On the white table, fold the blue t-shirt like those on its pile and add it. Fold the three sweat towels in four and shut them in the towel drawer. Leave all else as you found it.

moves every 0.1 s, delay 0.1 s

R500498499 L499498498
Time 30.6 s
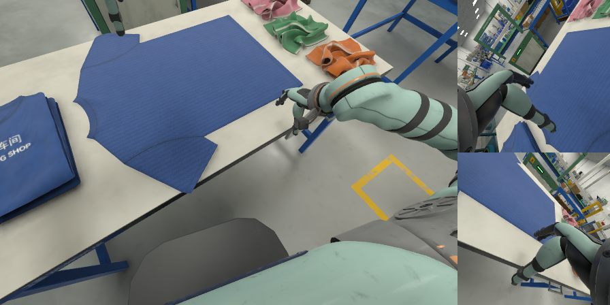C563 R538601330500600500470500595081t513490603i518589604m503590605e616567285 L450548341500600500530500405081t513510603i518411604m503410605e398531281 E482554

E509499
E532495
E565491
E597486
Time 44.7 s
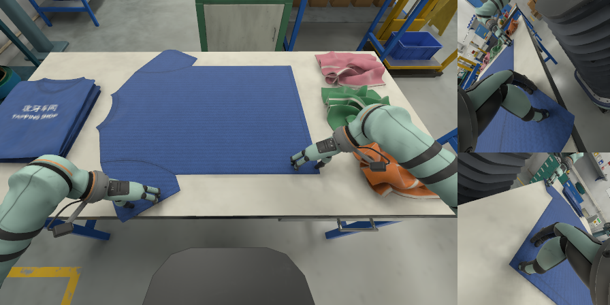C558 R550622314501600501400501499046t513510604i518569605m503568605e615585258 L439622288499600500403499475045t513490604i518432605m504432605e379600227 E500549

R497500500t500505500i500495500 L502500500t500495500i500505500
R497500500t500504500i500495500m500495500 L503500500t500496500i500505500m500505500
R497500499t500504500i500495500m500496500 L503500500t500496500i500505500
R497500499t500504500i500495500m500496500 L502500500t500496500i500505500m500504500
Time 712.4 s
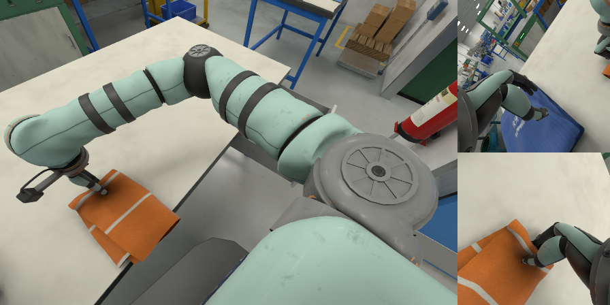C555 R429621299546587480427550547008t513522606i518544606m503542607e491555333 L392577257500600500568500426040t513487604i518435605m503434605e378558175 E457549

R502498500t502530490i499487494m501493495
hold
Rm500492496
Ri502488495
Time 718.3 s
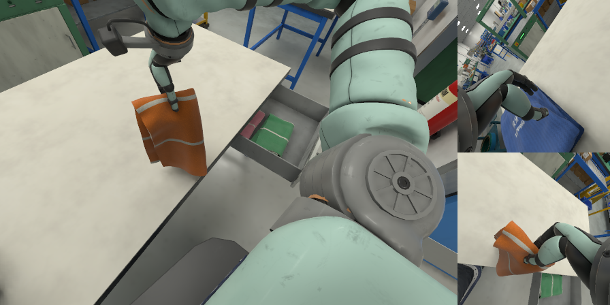C555 R474568326516594470453534582005t509525606i514542605m503543606e549518343 L391577257500600500568500426040t513487604i518435605m503434605e378558175 E457549

R509498508501503499500
R505498504
hold
hold
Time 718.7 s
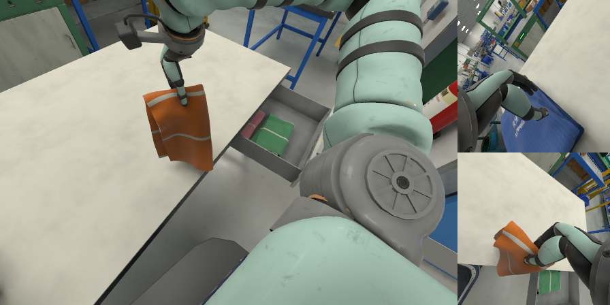C555 R478568329516594470456534583004t509525606i514542605m503543606e554518342 L391577257500600500568500426040t513487604i518435605m503434605e378558175 E457549

hold
hold
R500499499
hold
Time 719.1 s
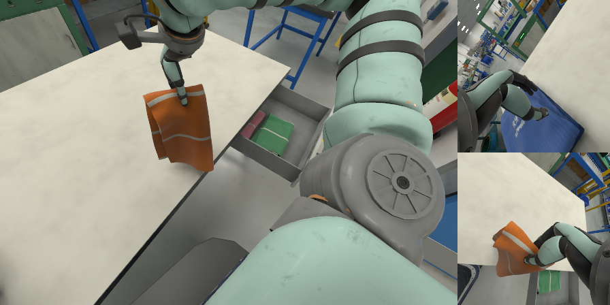C555 R477568329516594470456534583004t509525606i514542605m503543606e554518342 L391577257500600500568500426040t513487604i518435605m503434605e378558175 E457549

hold
hold
hold
hold
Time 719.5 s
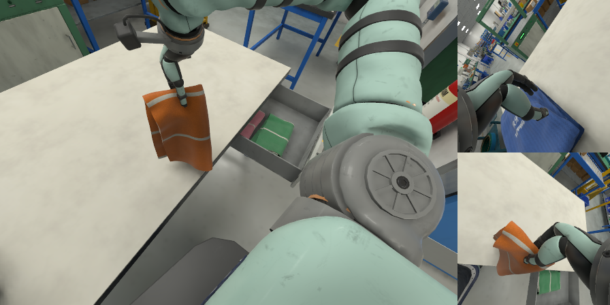C555 R477568329516594470456534583004t509525606i514542605m503543606e553518342 L391577257500600500568500426040t513487604i518435605m503434605e378558175 E457549

hold
hold
hold
hold
R505498501500502500500
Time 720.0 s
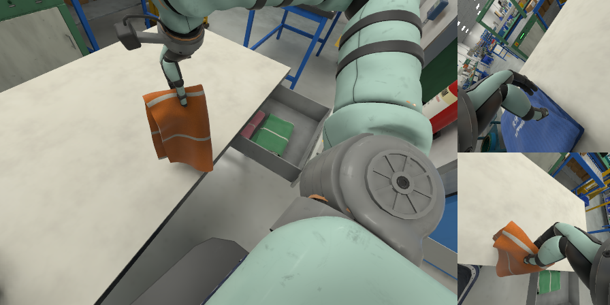C555 R477568329516594470456534583004t509525606i514542605m503543606e553518342 L391577257500600500568500426040t513487604i518435605m503434605e378558175 E457549

R509498504499504500500
R514499506499506500500
R518499508500507500500
R521499510500508500500
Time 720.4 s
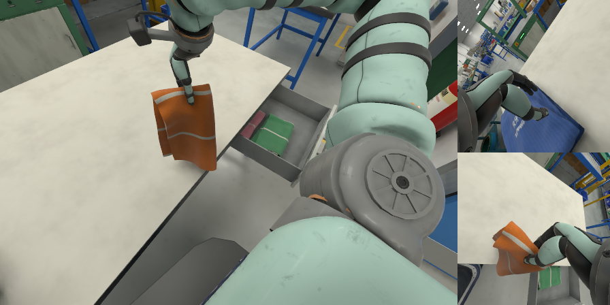C555 R482568331514594468462535586004t509525606i514542605m503543606e557519341 L391577257500600500568500426040t513487604i518435605m503434605e378558175 E457549

R522499510499509500500
R523499510499510499500
R523499509499510499500
R523500508500510500500
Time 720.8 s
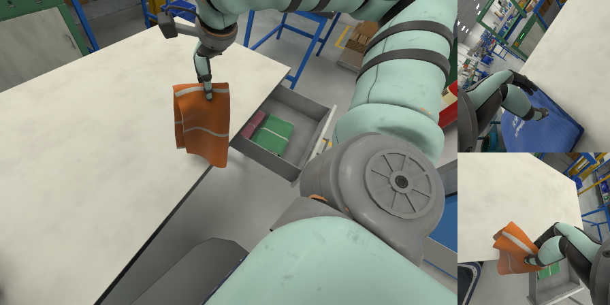C555 R491568336509593465475536590004t508525606i514542605m503543606e567519338 L391577257500600500568500426040t513487604i518435605m503434605e378558175 E457549

R523500507500510500500
R523500507499510499500
R523500506499510499500
R522500505499510500500
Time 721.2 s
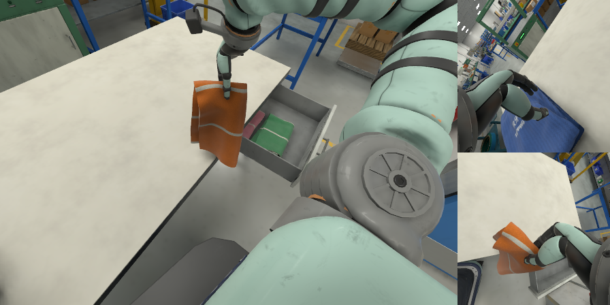C555 R501569339504593463489537592004t508525606i514541605m503543606e576520333 L391577257500600500568500426040t513487604i518435605m503434605e378558175 E457549

R522500503499510500500
R524502502499511500500
R526504501499511501500
R526505499498511501500
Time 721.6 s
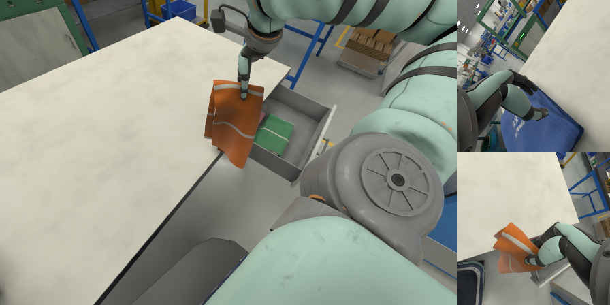C555 R511570341496592462504539592004t507525605i514541605m503543606e585522326 L391577257500600500568500426040t513487604i518435605m503434605e378558175 E457549

R526506498498512501500
R526507498498512501500
R526509498498511501500
R524510498498512501500
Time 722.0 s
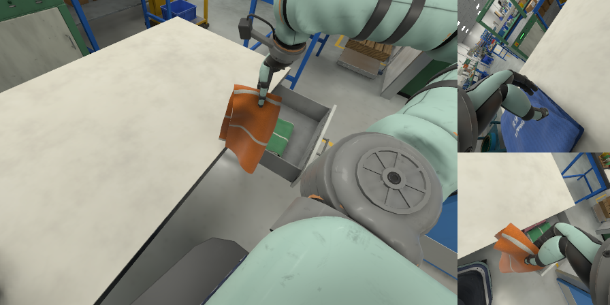C555 R522574340487591460519542589004t507526605i514541605m503543606e595523316 L391577257500600500568500426040t513487604i518435605m503434605e378558175 E457549

R522510499498512501500e512505483
R518510501498511501500
R516512503499511501500
R513514503499509501500
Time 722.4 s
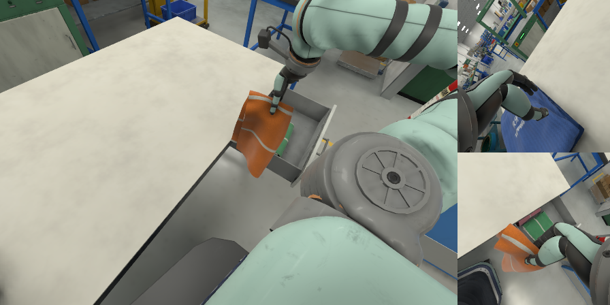C555 R531580341478589460534545583004t506526605i514541605m503543606e601525308 L391577257500600500568500426040t513487604i518435605m503434605e378558175 E457549

R511515504499506502500
R510518504499505502500
R509520504500505502500
R508522504500505502500e501504500
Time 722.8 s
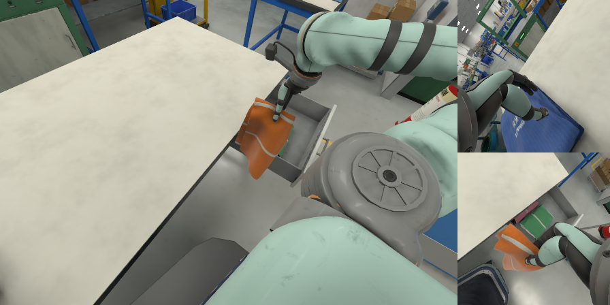C555 R535588343472588461540548578004t506526605i514541605m503543606e602525304 L391577257500600500568500426040t513487604i518435605m503434605e378558175 E457549

R508522505500506502500
R508521506500506502500
R508520507500505501500
R508518509500503501500i502488495
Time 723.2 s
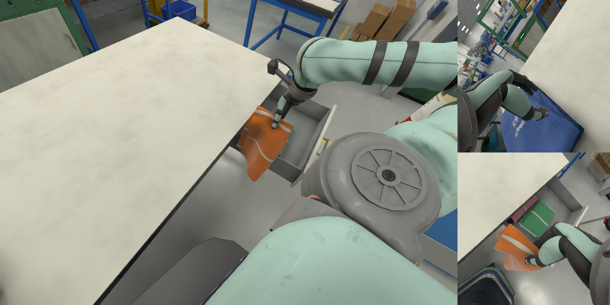C555 R539598346466586463545549574004t506526605i514541605m503543606e603526304 L391577257500600500568500426040t513487604i518435605m503434605e378558175 E457549

R508516510
R509514512
R510513514e497504508
R510513515
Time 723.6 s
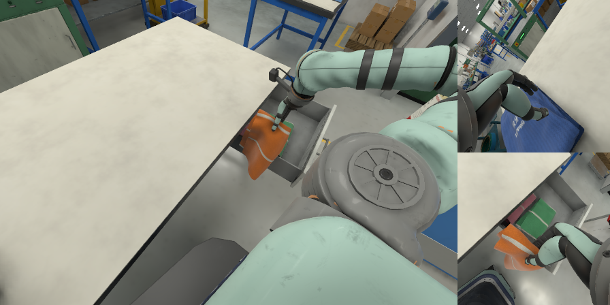C555 R542606352465586463546550573004t506526605i515541605m503543606e601526307 L391577257500600500568500426040t513487604i518435605m503434605e378558175 E457549

R510512515
R512512516
R511512516
R510512516
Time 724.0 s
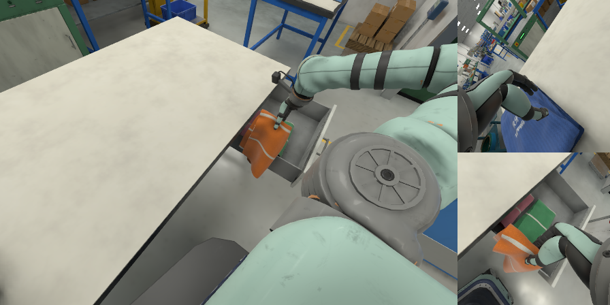C555 R548613360465586463546550573004t506526605i515541605m503543606e599527312 L391577257500600500568500426040t513487604i518435605m503434605e378558175 E457549

R511512515
R511512515
R511511515
R510511515
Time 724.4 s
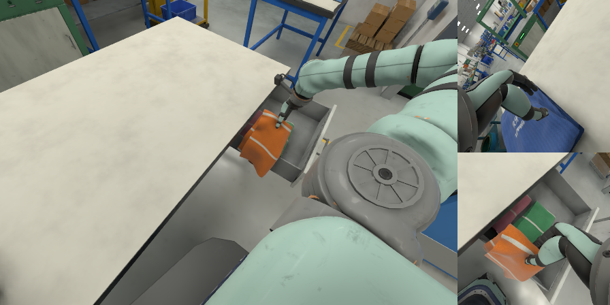C555 R552620367465586463546550573004t506526605i515541605m503543606e595527317 L391577257500600500568500426040t513487604i518435605m503434605e378558175 E457549

R510511515501501499500
R511511515
R511511516
R510510515502500500500m501491495
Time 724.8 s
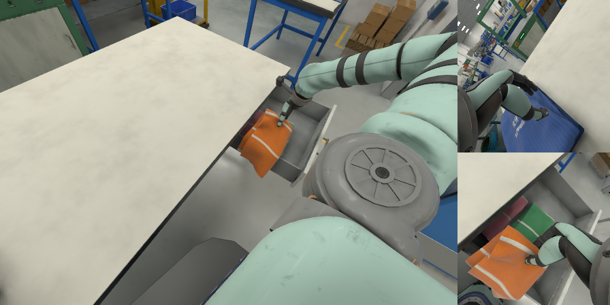C555 R556625374465586464547550573004t506526605i515541605m503543606e592527322 L391577257500600500568500426040t513487604i518435605m503434605e378558175 E457549

R508509512
R507506509
R505503506
R502501503
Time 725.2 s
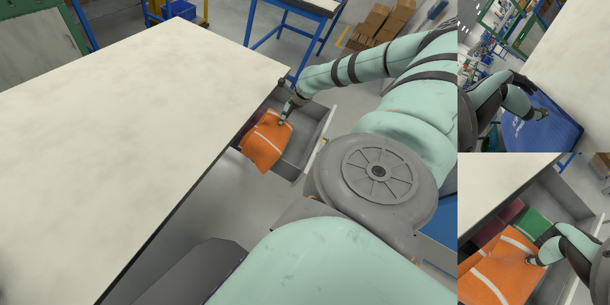C555 R560629379465587465546549574004t506526605i515541605m504544606e588529326 L391577257500600500568500426040t513487604i518435605m503434605e378558175 E457549

hold
R500498499
hold
hold
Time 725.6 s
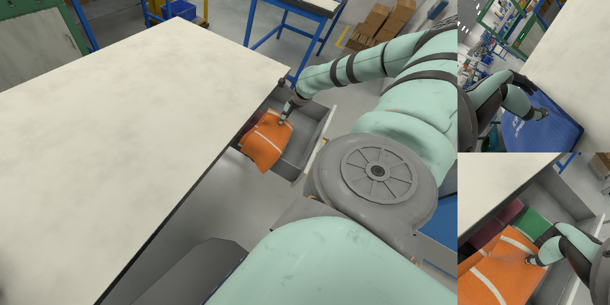C555 R560629380465587465547548574004t506526605i515541605m504544606e587529327 L391577257500600500568500426040t513487604i518435605m503434605e378558175 E457549

hold
hold
hold
hold
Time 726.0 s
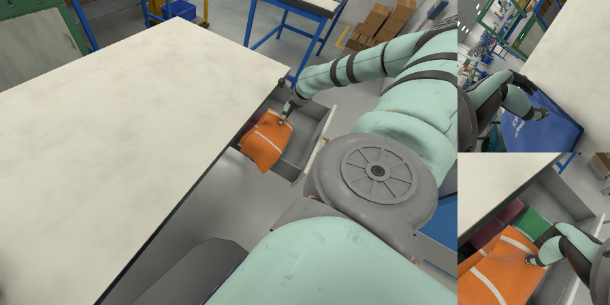C555 R560629380465587465547548574004t506526605i515541605m504544606e587529327 L391577257500600500568500426040t513487604i518435605m503434605e378558175 E457549

hold
hold
hold
hold
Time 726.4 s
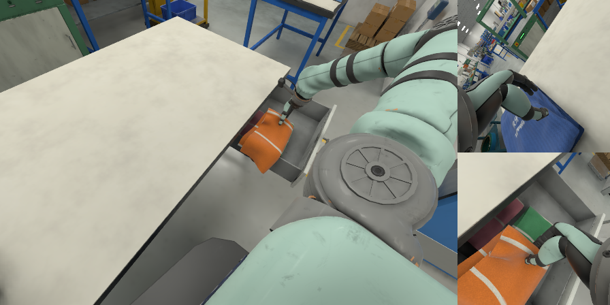C555 R560629380465587465547548574004t506526605i515541605m504544606e587529327 L391577257500600500568500426040t513487604i518435605m503434605e378558175 E457549

hold
hold
R501499501
R503500504
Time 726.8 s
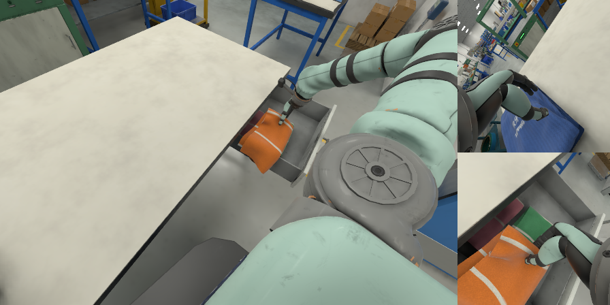C555 R560629380465587465547548574004t506526605i515541605m504544606e587529327 L391577257500600500568500426040t513487604i518435605m503434605e378558175 E457549

R505501507
R507503510
R508505511501500499500e493506508
R509505512e494509508
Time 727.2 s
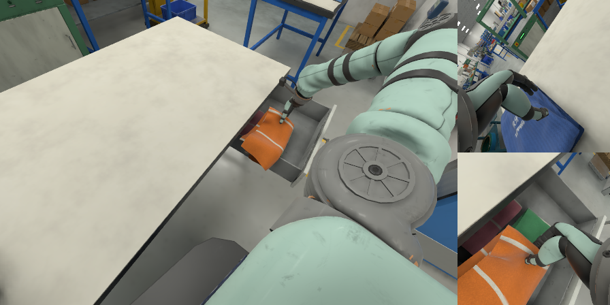C555 R563631384465587465547548574004t506526605i515541605m504544606e584530330 L391577257500600500568500426040t513487604i518435605m503434605e378558175 E457549

R509506512e492509509
R509507512
R508507512
R507507512
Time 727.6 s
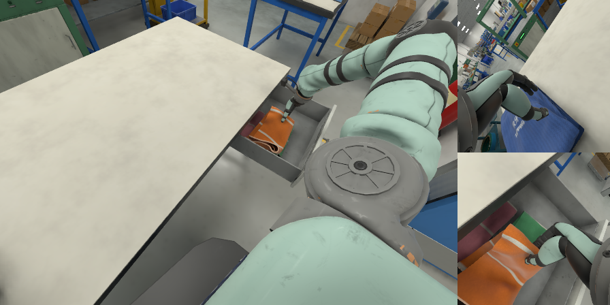C555 R566635390466587465547548574004t506526605i515541605m504544606e581534333 L391577257500600500568500426040t513487604i518435605m503434605e378558175 E457549

R507507511
R508508510
R508508510502500499500
R508509510
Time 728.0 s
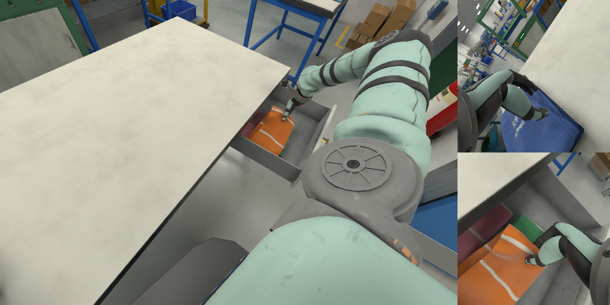C555 R570639395466587465547548574004t506526605i515541605m504544606e578539337 L391577257500600500568500426040t513487604i518435605m503434605e378558175 E457549

R507509510
R507509510
R506510509e497523502
R506511509502500499500e498524501
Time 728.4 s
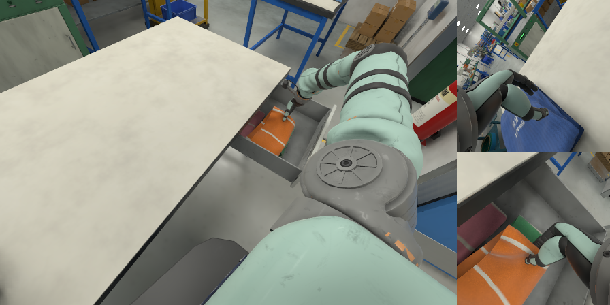C555 R573644400466588466547547575004t506526605i515541605m504544606e574547339 L391577257500600500568500426040t513487604i518435605m503434605e378558175 E457549

R507512508e495523501
R506511508e493526502
R505510508e492526500
R504509507502501499500e493523500
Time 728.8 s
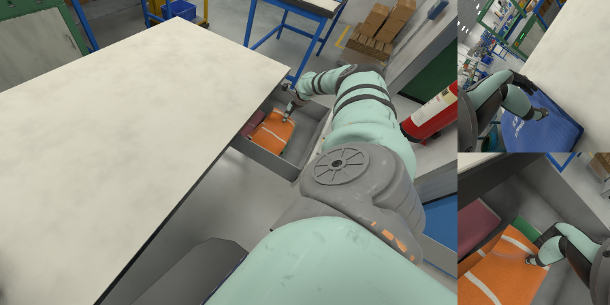C555 R575650404467588467547546575004t506526605i515541605m504544606e573558340 L391577257500600500568500426040t513487604i518435605m503434605e378558175 E457549

R504507505
R503504502
R501502500
R500499500501500499500
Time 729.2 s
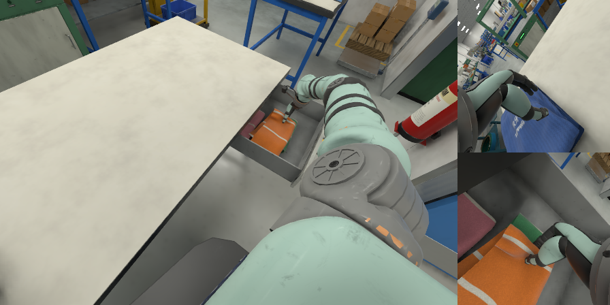C555 R577654406467589468548545575004t506526605i515541605m504544606e570566339 L391577257500600500568500426040t513487604i518435605m503434605e378558175 E457549

R500498499
hold
hold
R500495498
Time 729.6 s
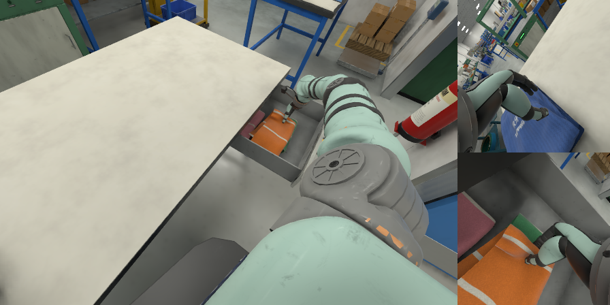C555 R577654406468589469548544576004t506526605i515541605m504544606e570566339 L391577257500600500568500426040t513487604i518435605m503434605e378558175 E457549

R499491498501500500500
R500488498
R500485498502500499500e510487499
R499483498e510484497
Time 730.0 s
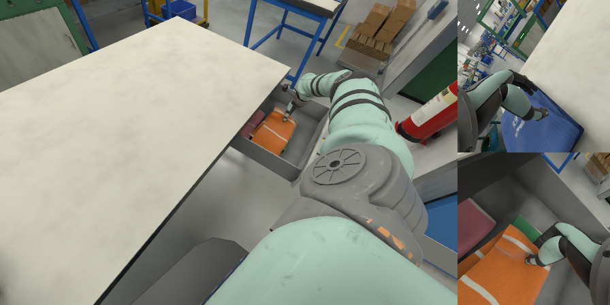C555 R577651406468590470549543576004t506526605i515541605m504544606e572562339 L391577257500600500568500426040t513487604i518435605m503434605e378558175 E457549

R500482498502500499500e507483499
R500481499
R501479501502500499500
R503481503
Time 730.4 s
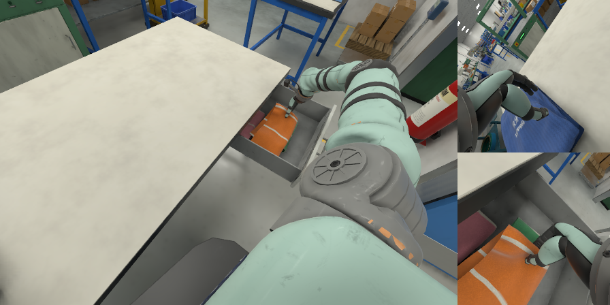C555 R577643406470591472549540577004t506526605i515541605m504544607e576554338 L391577257500600500568500426040t513487604i518435605m503434605e378558175 E457549

R505484505502500499500
R506491507503500499500
R507499508503500499500
R507506508504500499500
